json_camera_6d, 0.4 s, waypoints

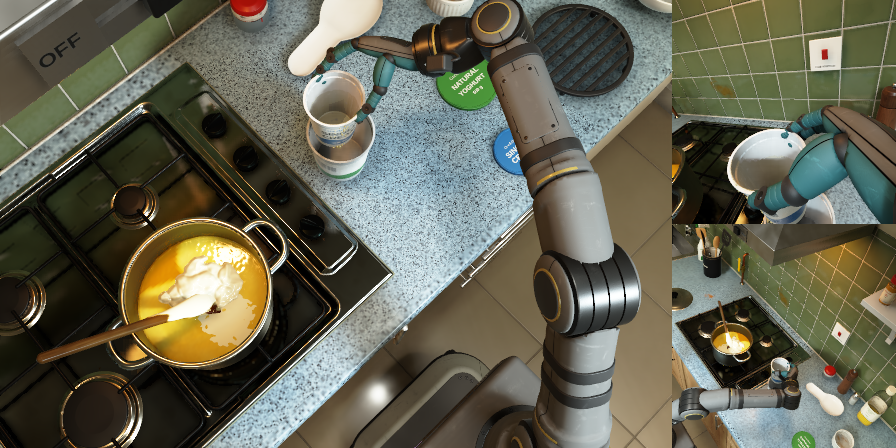R 7 -168 885, -60 70 40, -66 -71 25, 66, tips 13 1 105, 17 81 106, 3 79 106. Camera 1018, 0 -31 -95
{"arm": {"position": [0.007, -0.168, 0.885], "rotation": [-0.455, 0.114, -0.883, -0.661, -0.708, 0.249], "gripper": 0.066, "thumb": [0.013, 0.001, 0.105], "index": [0.017, 0.081, 0.106], "middle": [0.003, 0.079, 0.106]}}

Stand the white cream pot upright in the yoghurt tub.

{"arm": {"position": [0.018, -0.180, 0.891], "rotation": [-0.463, 0.109, -0.880, -0.659, -0.706, 0.259], "gripper": 0.051, "thumb": [0.014, 0.014, 0.105], "index": [0.017, 0.072, 0.107], "middle": [0.003, 0.075, 0.106]}}
